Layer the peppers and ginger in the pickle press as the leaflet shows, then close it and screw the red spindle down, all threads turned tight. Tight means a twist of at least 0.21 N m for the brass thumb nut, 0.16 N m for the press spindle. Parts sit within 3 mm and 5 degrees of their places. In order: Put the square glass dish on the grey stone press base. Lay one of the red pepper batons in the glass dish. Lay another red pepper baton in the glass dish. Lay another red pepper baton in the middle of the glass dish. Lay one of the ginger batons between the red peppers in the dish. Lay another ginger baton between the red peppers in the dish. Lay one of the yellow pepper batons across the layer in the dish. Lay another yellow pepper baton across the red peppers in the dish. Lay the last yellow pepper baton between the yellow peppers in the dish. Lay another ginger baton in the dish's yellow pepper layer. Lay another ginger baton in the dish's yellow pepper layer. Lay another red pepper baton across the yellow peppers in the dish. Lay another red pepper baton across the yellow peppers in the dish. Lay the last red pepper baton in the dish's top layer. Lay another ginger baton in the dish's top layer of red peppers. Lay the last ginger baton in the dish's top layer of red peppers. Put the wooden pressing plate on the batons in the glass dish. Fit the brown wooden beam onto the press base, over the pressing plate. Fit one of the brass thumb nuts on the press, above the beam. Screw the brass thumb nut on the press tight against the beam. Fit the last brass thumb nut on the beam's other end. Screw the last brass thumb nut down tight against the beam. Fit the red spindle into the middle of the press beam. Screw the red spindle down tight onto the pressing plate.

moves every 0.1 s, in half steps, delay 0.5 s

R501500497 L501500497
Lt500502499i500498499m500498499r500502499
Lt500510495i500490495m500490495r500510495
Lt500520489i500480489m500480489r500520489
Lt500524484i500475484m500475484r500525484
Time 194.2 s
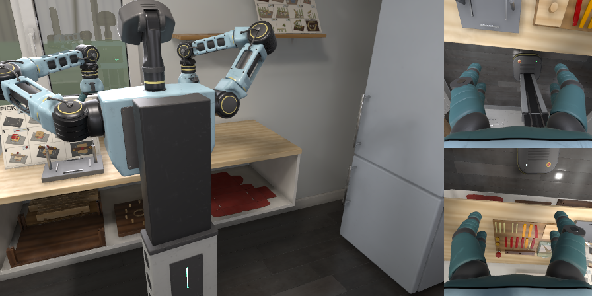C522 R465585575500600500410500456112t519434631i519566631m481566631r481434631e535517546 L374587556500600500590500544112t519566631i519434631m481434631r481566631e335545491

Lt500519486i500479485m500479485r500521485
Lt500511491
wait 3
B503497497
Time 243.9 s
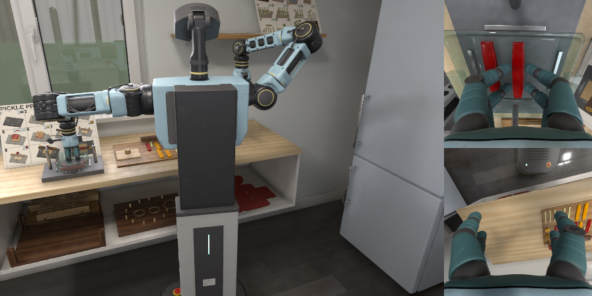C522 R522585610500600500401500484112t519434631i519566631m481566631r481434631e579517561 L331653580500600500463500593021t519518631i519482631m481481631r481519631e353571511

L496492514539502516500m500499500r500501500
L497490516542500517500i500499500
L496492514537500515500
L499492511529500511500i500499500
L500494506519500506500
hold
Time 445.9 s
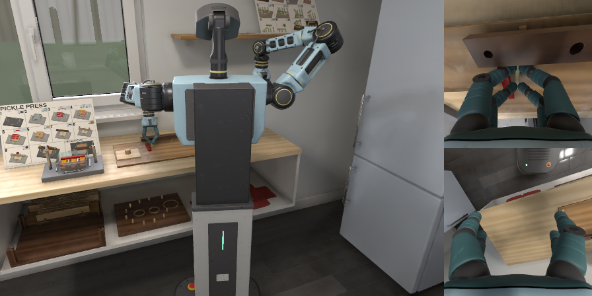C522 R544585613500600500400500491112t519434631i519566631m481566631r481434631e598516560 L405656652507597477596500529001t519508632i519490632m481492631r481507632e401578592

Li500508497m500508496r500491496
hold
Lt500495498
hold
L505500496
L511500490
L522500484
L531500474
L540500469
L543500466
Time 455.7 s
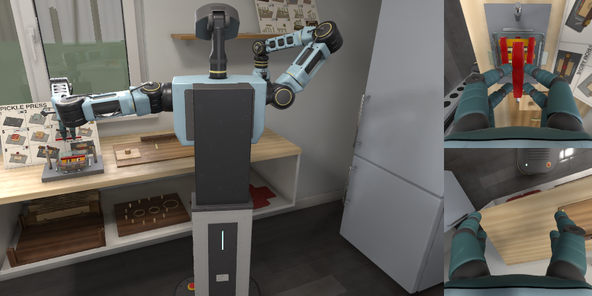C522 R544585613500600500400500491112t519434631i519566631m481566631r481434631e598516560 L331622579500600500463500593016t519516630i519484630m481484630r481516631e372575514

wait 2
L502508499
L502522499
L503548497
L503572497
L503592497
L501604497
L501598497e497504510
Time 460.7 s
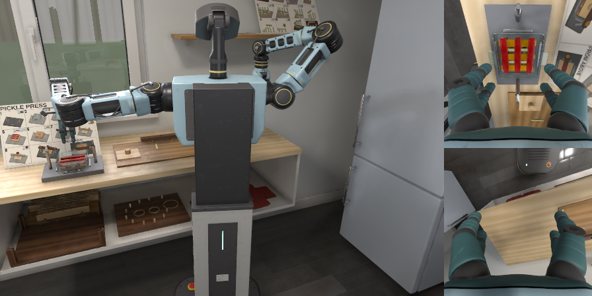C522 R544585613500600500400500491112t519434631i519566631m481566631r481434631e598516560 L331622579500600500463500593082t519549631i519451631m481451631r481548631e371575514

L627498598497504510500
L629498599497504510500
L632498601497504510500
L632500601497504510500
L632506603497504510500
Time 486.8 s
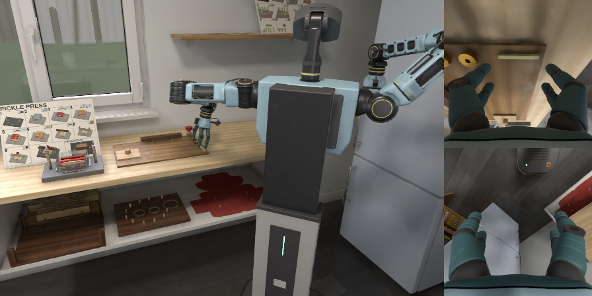C522 R654585570500600500408500539112t519434631i519566631m481566631r481434631e677516498 L471651635477597491537500407086t519551631i519449631m481449631r481551631e457571572

hold
Lt500495500i500505500m500505500r500496500
Li500505500
Lm500505500
Lt500496500i500506500m500504500r500496500
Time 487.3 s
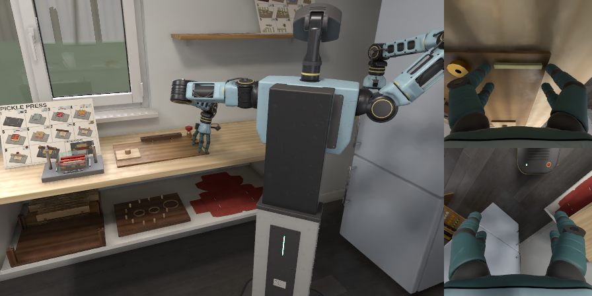C522 R654585570500600500408500539112t519434631i519566631m481566631r481434631e677516498 L472657635477597491537500407086t519551631i519449631m481449631r481551631e458571575

Lt500494500i500511501m500510500r500491500
Lt500480499i500532498m500530497r500470497
Lt500469495i500548490m500545489r500455489
Lt500474496i500538493m500532492r500468493
Lt500482498i500523497m500506499r500494499
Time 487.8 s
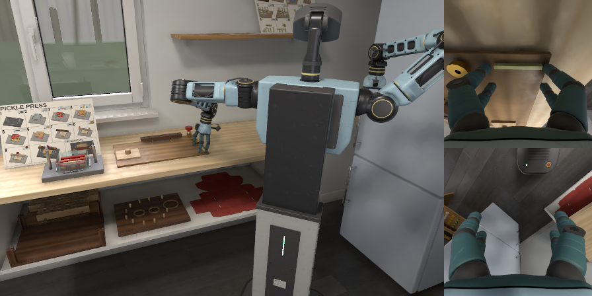C522 R654585570500600500408500539112t519434631i519566631m481566631r481434631e677516498 L472657635477597492537501407079t519546631i519451631m481454631r481547631e458571575

Lt500489499i500514499m500483505r500517505
Lt500492500i500508500m500476507r500524506
Lt500495500i500504500m500479504r500522504
Lt500496501i500501501m500484502r500516502
L497500499t500498500i500499500m500488500r500512500
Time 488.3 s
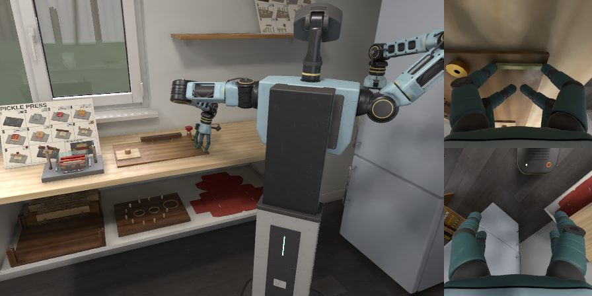C522 R654585570500600500408500539112t519434631i519566631m481566631r481434631e677516498 L472657634477597492537501407068t519543631i519459631m481492624r481509625e458571574

L497490499t500499500i500498500m500491500r500509500
L497476499m500493500r500507500
L499450498r500505500
L501424497t500501500i500498500m500495500r500505500e493510473
L497404499500492500500e490506472
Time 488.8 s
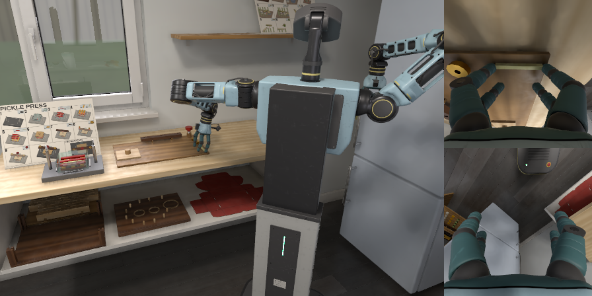C522 R654585570500600500408500539112t519434631i519566631m481566631r481434631e677516498 L472657634477597492537501407071t519545631i519457631m481466631r481536632e458571574

L491394499500482500500i500499500e494510477
L477400500500462500500t500496500i500505500m500504500r500496500
L463410502500442500500t500492500i500511500m500510500r500489500
L450428502498424501500t500499500i500502500m500499500r500499499
L444440504498416501500m500497500
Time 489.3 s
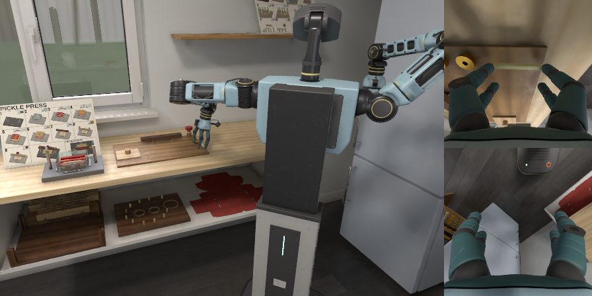C522 R654585570500600500408500539112t519434631i519566631m481566631r481434631e677516498 L471648635478597492537500407075t519545631i519454631m481457631r481545632e457572571

L444448502498412501500
L452458502500426500500t500502500
L470472500501450502500r500501500
hold
hold
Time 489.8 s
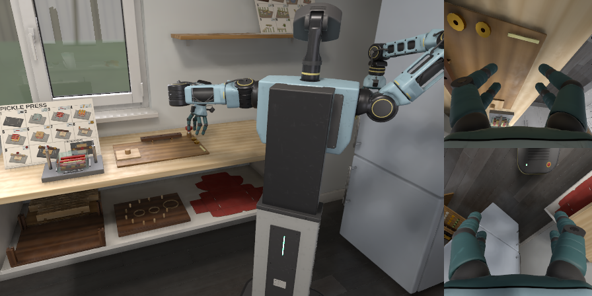C522 R654585570500600500408500539112t519434631i519566631m481566631r481434631e677516498 L465632635483597484567500426067t519542631i519458631m481459631r481542631e456572569

L499496498
hold
hold
L508502497500510500500t500503500i500496500m500496500r500503500
L516508497500520500500t500506500i500494500m500494500r500505500
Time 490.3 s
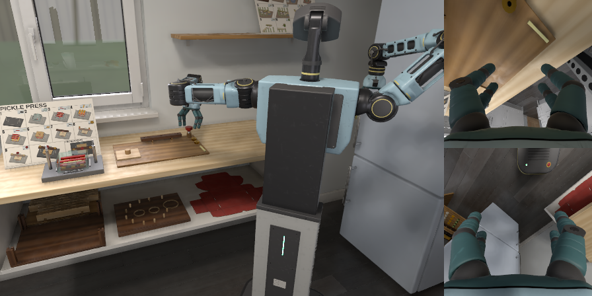C522 R654585570500600500408500539112t519434631i519566631m481566631r481434631e677516498 L459626635489597479588500452071t519544631i519456631m481456631r481544631e457571571

L530518496500542500500
L544528493500562500500
L557542493500580500500t500501500
L561554492500588500500
L552576493499576498500
L538590493499558498500
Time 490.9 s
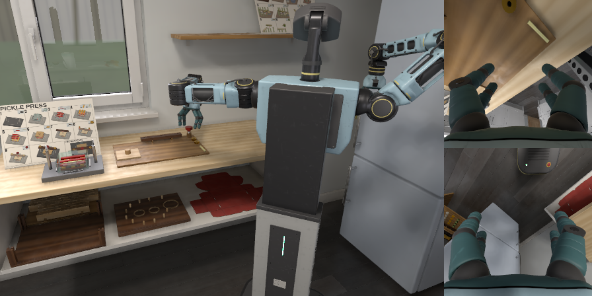C522 R654585570500600500408500539112t519434631i519566631m481566631r481434631e677516498 L460627635487597480585500447078t519548631i519453631m481453631r481547631e457571571

L523588494499534498500
L511570496e506508511
L505544496e502506506
hold
hold
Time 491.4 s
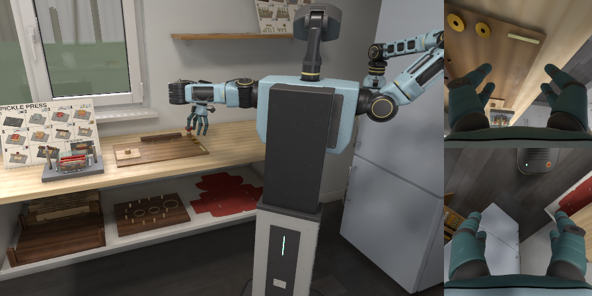C522 R654585570500600500408500539112t519434631i519566631m481566631r481434631e677516498 L469637635478597488550500414082t519550631i519451631m481451631r481549631e457571571

L501500497502500499500
hold
hold
hold
hold
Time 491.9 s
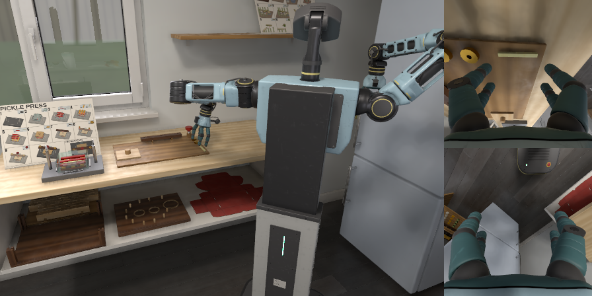C522 R654585570500600500408500539112t519434631i519566631m481566631r481434631e677516498 L471648635478597490541500409083t519550631i519451631m481451631r481549631e457571572

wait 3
L499512498500502500500
L499524498
L499536498500504500500
L499538498
L499536498
L501532497
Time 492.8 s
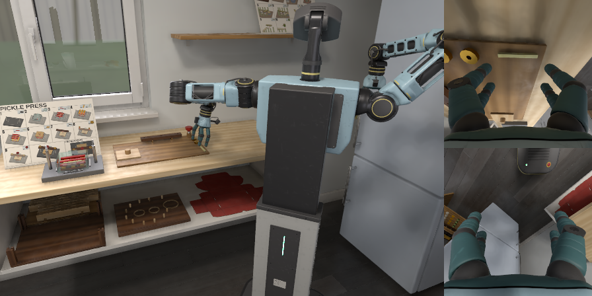C522 R654585570500600500408500539112t519434631i519566631m481566631r481434631e677516498 L471648635478597490541500409083t519550631i519451631m481451631r481549631e457571572

L501522497
hold
hold
hold
hold
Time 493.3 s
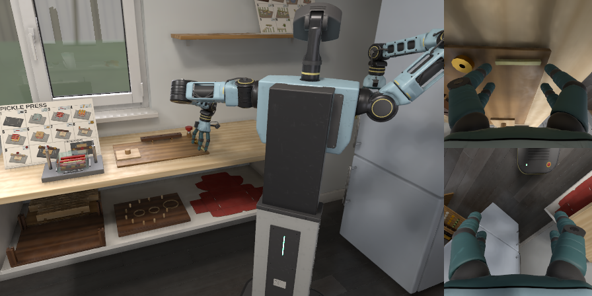C522 R654585570500600500408500539112t519434631i519566631m481566631r481434631e677516498 L471655635478597490539500408083t519550631i519451631m481451631r481549631e458571575

Lt500495500i500505500m500504500r500495500
hold
Li500505500
Lt500493501i500510501m500508501r500491501
Lt500480499i500530498m500527497r500472497
Lt500468496i500546491m500543491r500457490
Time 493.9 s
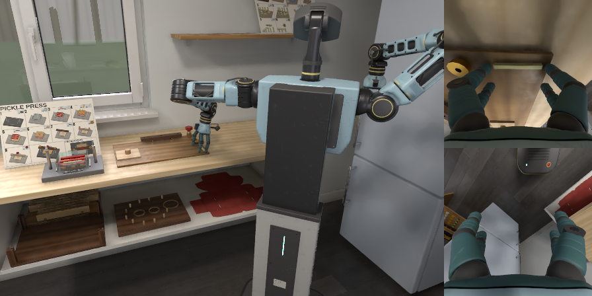C522 R654585570500600500408500539112t519434631i519566631m481566631r481434631e677516498 L471657635478597491539501408082t519549631i519451631m481451631r481549631e458571575

Lt500471496i500540492m500534492r500466491
Lt500479498i500526496m500510498r500490498
Lt500487500i500515499m500486504r500514505
Lt500491500i500508500m500476506r500524507
Lt500494501i500504501m500477505r500523505
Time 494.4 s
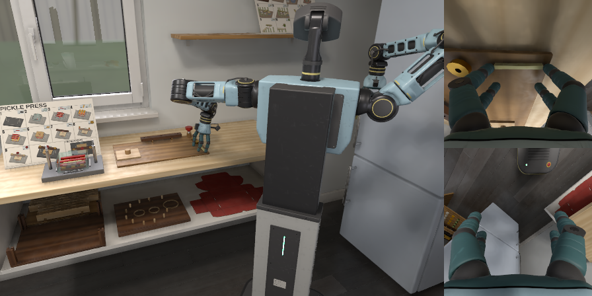C522 R654585570500600500408500539112t519434631i519566631m481566631r481434631e677516498 L472657635478597492539501408070t518546631i519460631m481474630r481524630e458571575

Lt500496500i500501500m500482502r500518502
Lt500497500i500499500m500487500r500513500
L497500499t500498500i500497500m500490499r500510500
L497488499t500499500i500497500m500492499r500507500
L497470499i500497500m500494500r500506500
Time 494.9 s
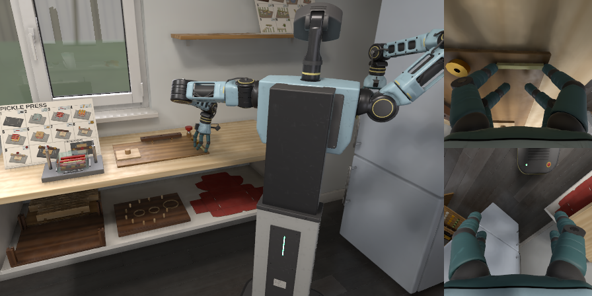C522 R654585570500600500408500539112t519434631i519566631m481566631r481434631e677516498 L472657635478597492539501408069t518546631i519460631m481471631r481527631e458571575

L499440498t500496500i500502500m500500499r500499500
L499410496500496500500i500502500m500501500r500499500
L490388497500482500500t500494500i500507500m500506500r500494500
L478382499499464503500t500496500i500506500m500503500r500497500
L462394500498442501500t500497500i500505500m500502500e497502492
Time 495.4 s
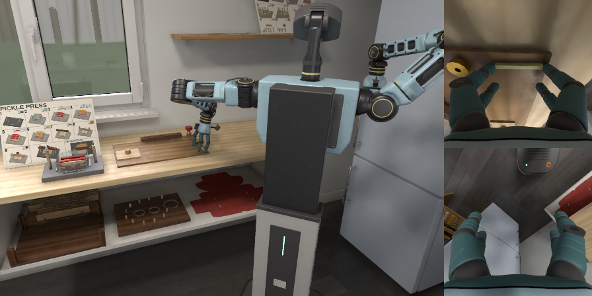C522 R654585570500600500408500539112t519434631i519566631m481566631r481434631e677516498 L471656635478597491539500408074t518546631i519456631m481456631r481542631e458571575

L450414502498422501500t500498500i500504500m500499500r500501500e501502504
L442430503498410501500i500503500e503502508
L437440502498404501500m500498500e504500511
L437444501498404501500t500499500r500502500e505498513
L441450499499408503500t500502500i500499500m500497500r500505500
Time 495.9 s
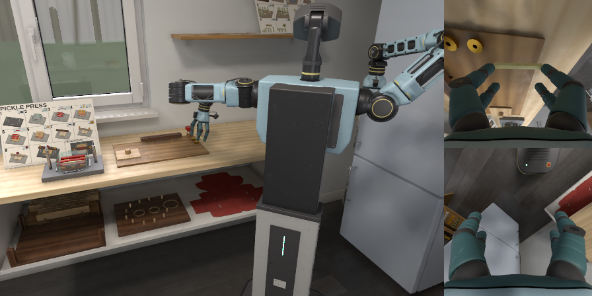C522 R654585570500600500408500539112t519434631i519566631m481566631r481434631e677516498 L469639635479597489548501412072t518543631i519456631m481460631r481538631e457571570

L453458499499426503500i500498500
L466470499501446502500
L480482498501468502500
hold
hold
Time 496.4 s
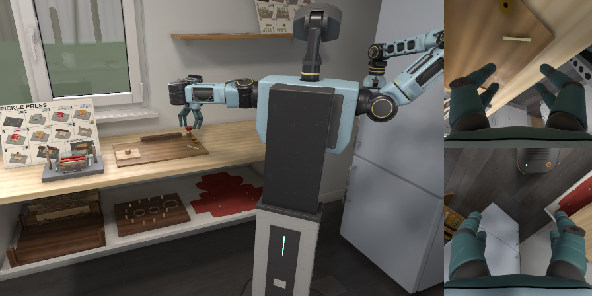C522 R654585570500600500408500539112t519434631i519566631m481566631r481434631e677516498 L457625636490597478591499458068t518542631i519458631m481458631r481540631e457571571

hold
hold
L501498497502492499500t500506500i500494500m500494500r500506500
L503500497504480499500
L503504497508458499500
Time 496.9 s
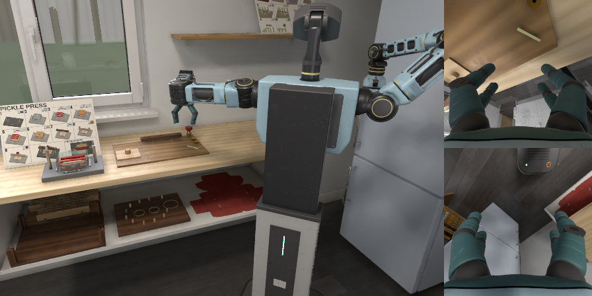C522 R654585570500600500408500539112t519434631i519566631m481566631r481434631e677516498 L453622636495597476598500482071t518544631i519456631m481456631r481544631e457571572

L505508496511438501500
L505512496513420502500
L507512496516410503500e493520467
L508514497516406505500
L509514497517404507500
L509514497516402509500
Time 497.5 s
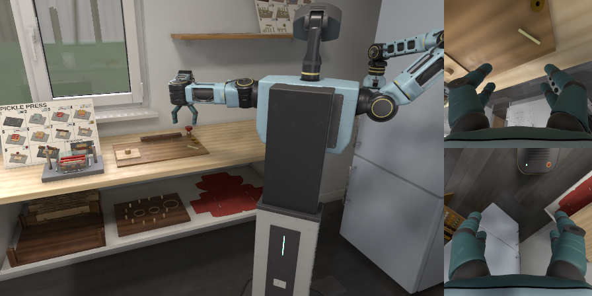C522 R654585570500600500408500539112t519434631i519566631m481566631r481434631e677516498 L453623636499598479600500498082t518550631i519451631m481451631r481549631e457571571

L511514496516402509500
L509514497515402512500e496516470
L509514497513402513500e497514473
L510514499509402514500e499510484
L512514498507402514500e499504492
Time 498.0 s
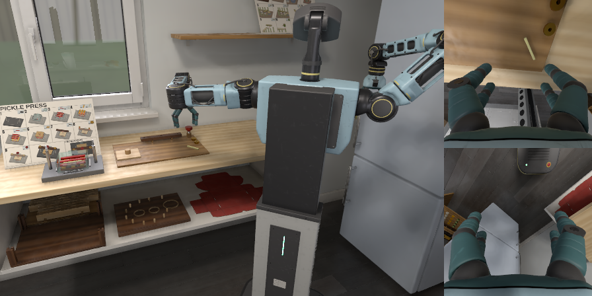C522 R654585570500600500408500539112t519434631i519566631m481566631r481434631e677516498 L455626636505599491583501555083t518550631i519451631m481451631r481549631e455574565

L512514498506402517500e500500500
L510514499504402518500e501498508
L510514499500402519500e502494518
L510514499498402518500e503496522
L510514499495402516500
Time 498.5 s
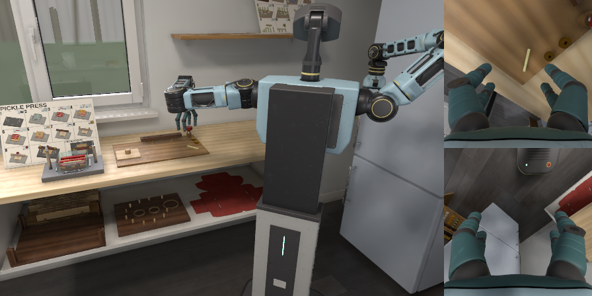C522 R654585570500600500408500539112t519434631i519566631m481566631r481434631e677516498 L456629636499600500533501594083t518550631i519451631m481451631r481549631e455576560

L510516499495402516500
L511518501493404515500
L508528499491406516500
L508552499491420511500
L506576500492438509500
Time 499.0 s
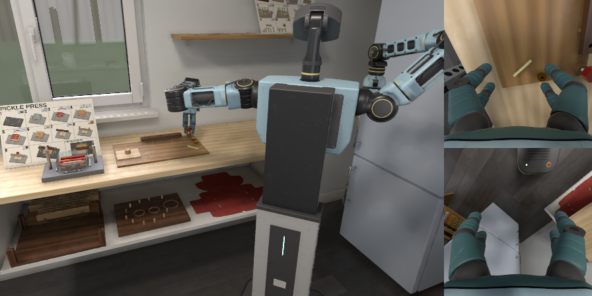C522 R654585570500600500408500539112t519434631i519566631m481566631r481434631e677516498 L458632636488599495470501595083t518550631i519451631m481451631r481549631e455575563

L504580499496462506500
L501566497
L501542497
hold
hold
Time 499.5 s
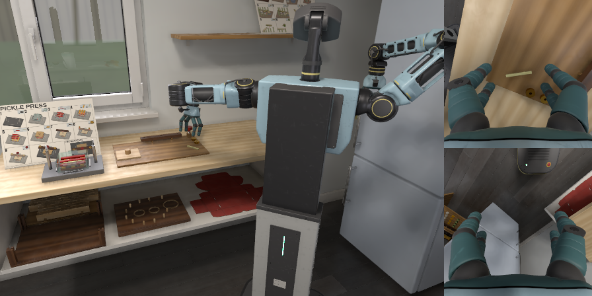C522 R654585570500600500408500539112t519434631i519566631m481566631r481434631e677516498 L459637637486598483425501567083t518550631i519451631m481451631r481549631e457573570

hold
hold
L499498498
hold
hold
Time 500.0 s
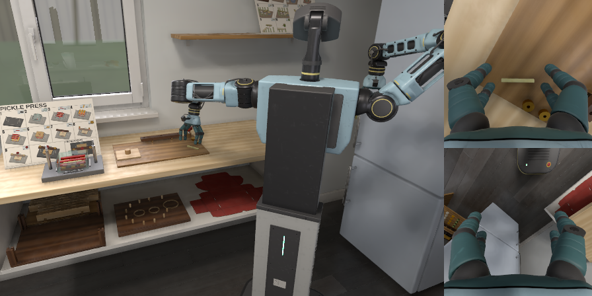C522 R654585570500600500408500539112t519434631i519566631m481566631r481434631e677516498 L459648637486597480418500557083t518550631i519451631m481451631r481549631e458571575

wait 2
L504510499
L504524499502502499500
L504536501
L502540499
L502538499
L501532497
L501520497
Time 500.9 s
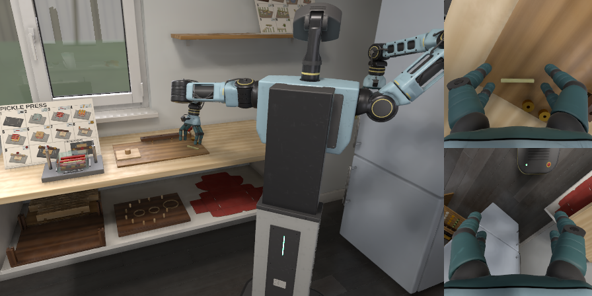C522 R654585570500600500408500539112t519434631i519566631m481566631r481434631e677516498 L459648637486597480418500557083t518550631i519451631m481451631r481549631e458571575

hold
L501502497
hold
hold
Lt500494500i500505500m500505500r500496500
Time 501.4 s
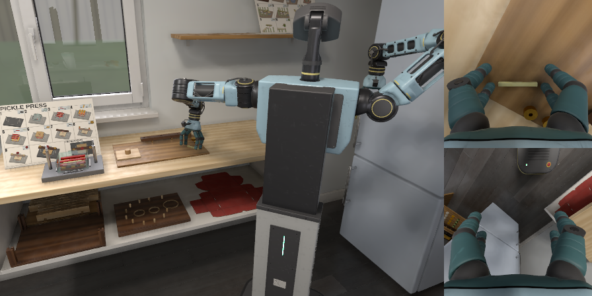C522 R654585570500600500408500539112t519434631i519566631m481566631r481434631e677516498 L460656637486597480419500558083t518550631i519451631m481451631r481549631e460571579

hold
Lt500495500
Lt500499500i500501500m500501500r500499500
Lt500495500i500507500m500508500r500492500
Lt500490500i500514500m500515500r500485500
Lt500488500i500518499m500520500r500481500
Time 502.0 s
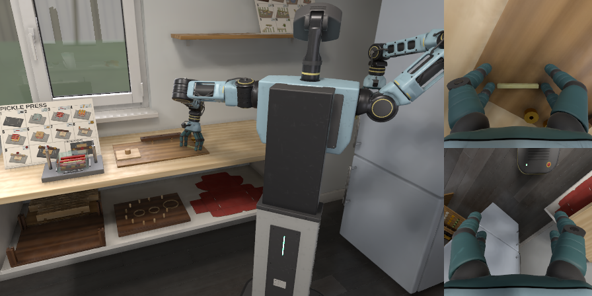C522 R654585570500600500408500539112t519434631i519566631m481566631r481434631e677516498 L460657637486597481418500558082t518549631i519451631m481451631r481550631e460571579

Lt500504500i500496500m500501500r500499500
Lt500508500i500491500
Lm500499500
hold
hold
L501492497
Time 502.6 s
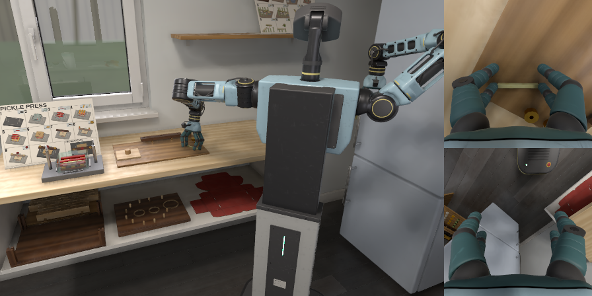C522 R654585570500600500408500539112t519434631i519566631m481566631r481434631e677516498 L460657637486597481419500558055t518536631i519465631m481457631r481544631e460571579

L501478497
L501454497r500498500
L499428498
L499408496500496500500
L494396496498490501500
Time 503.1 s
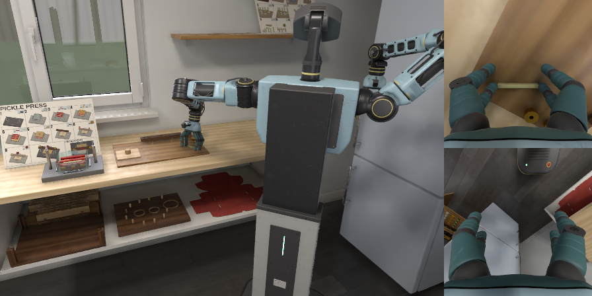C522 R654585570500600500408500539112t519434631i519566631m481566631r481434631e677516498 L460657637486597481419500558071t518544631i519457631m481455631r481545631e460571579

L486388496498474501500r500498500
L477386495498458501500m500502500
L470392493498444501500
L468404492498440501500
L472426493498448501500m500502501r500498500
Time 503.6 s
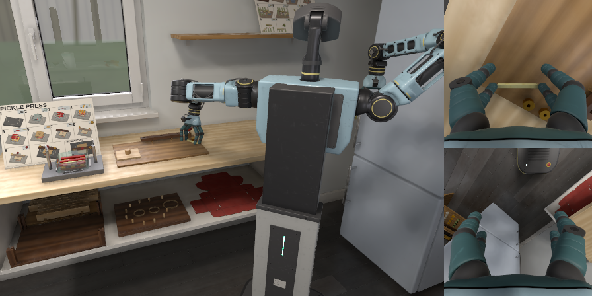C522 R654585570500600500408500539112t519434631i519566631m481566631r481434631e677516498 L459644637487597481418500557071t518544631i519456631m481455631r481545631e458571574

L481448494500460500500m500503501
L490468495
L494484496500486500500
Lm500503500r500497501
hold
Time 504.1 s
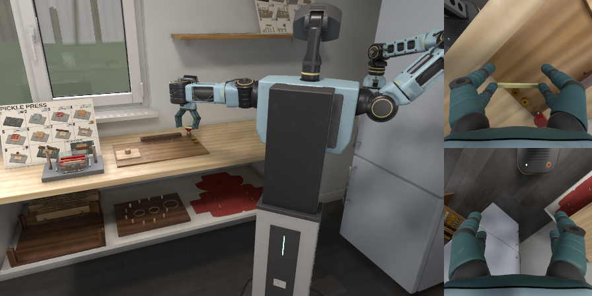C522 R654585570500600500408500539112t519434631i519566631m481566631r481434631e677516498 L454625636493597477404500529071t518544631i519456631m481455631r481545631e457570572

L501498497
Lr500497500
hold
Lm500503499 B501505505
B502514514
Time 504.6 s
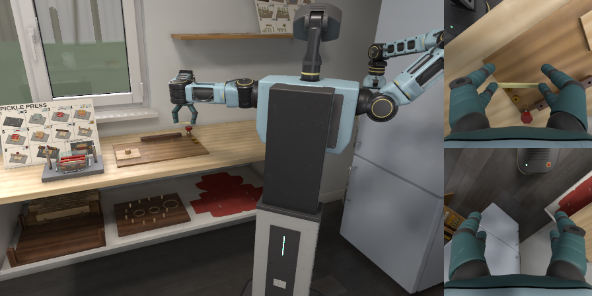C522 R654585570500600500408500539112t519434631i519566631m481566631r481434631e677516498 L453622636496597477402500518071t518544631i519456631m481455632r481545631e457570572

Lr500497500 B504524525
B505534535
B507543544
B507550551
B508556557
B508560562
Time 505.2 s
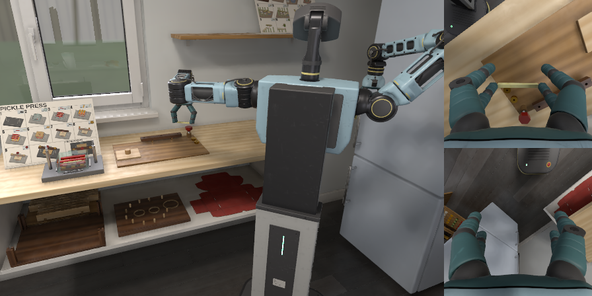C522 R651585573499600500407499537112t519434631i519566631m481566631r481434631e673516505 L448621634496597477401499515071t518544631i519456631m481456631r481545631e451570571

B508563565
B507564566
Lr500496499 B508564564
Lm500503501 B508561562
B507556557
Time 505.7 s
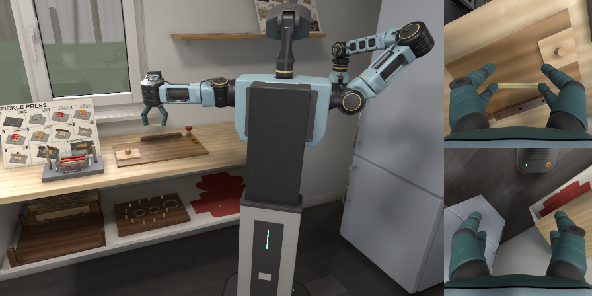C522 R617585599500600500402500520112t519434631i519566631m481566631r481434631e650516536 L407622624500597476400500498071t518544631i519456631m481456631r481545631e419570560

B506549551
Lr500497500 B506542543
Lm500504500 B505533535
Lr500497501 B504524525
B503514514
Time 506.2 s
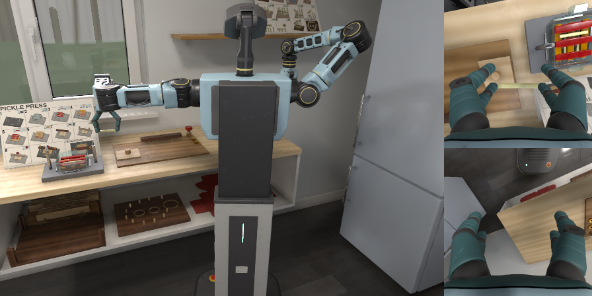C522 R566585621500600500400500498112t519434631i519566631m481566631r481434631e614516567 L356622599506597477403500476071t518544631i519456631m481455631r481544631e384570540

Lm500504500r500497501
Lm500504500
hold
Lm500504500
hold
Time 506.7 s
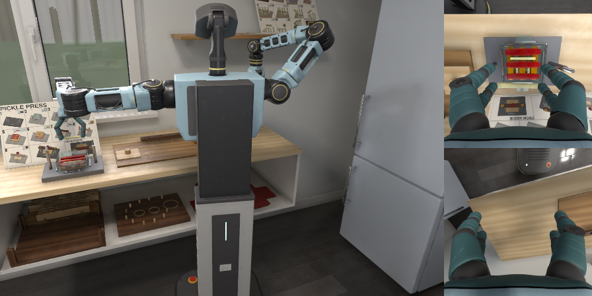C522 R537584629500600500401500485112t519434631i519566631m481566631r481434631e594516580 L331622579509597478407500463071t518544631i519456631m481455631r481544631e368570527

hold
hold
hold
hold
Lr500496500
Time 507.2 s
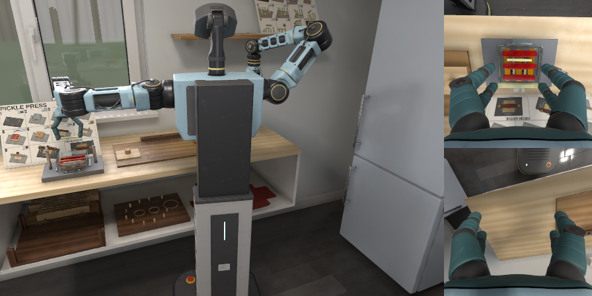C522 R537585629500600500401500485112t519434631i519566631m481566631r481434631e594516580 L332621579509597478407500463071t518544631i519456631m481456631r481545631e368570527

hold
hold
hold
hold
hold
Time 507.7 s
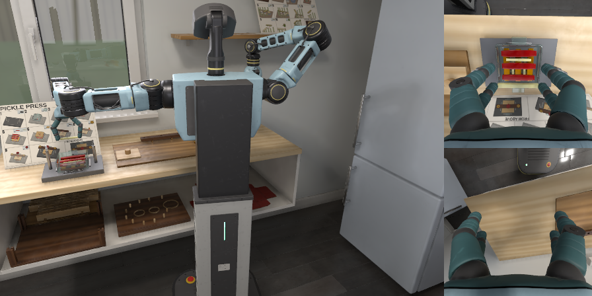C522 R537585629500600500401500485112t519434631i519566631m481566631r481434631e594516580 L331622579509597478407500463071t518544631i519456631m481456631r481545631e368570527

hold
Lr500496500
L501502497
L501510497
L501526497
L501550497
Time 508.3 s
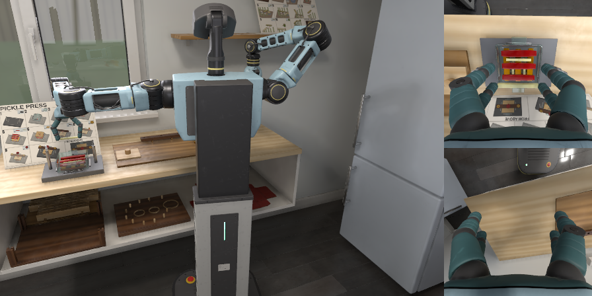C522 R536585629500600500401500485112t519434631i519566631m481566631r481434631e594516580 L331622579509597478407500463071t518544631i519456631m481456631r481544631e368570527

L501574497
L501592497
L501598497
L501590496
L501574497
L501554497
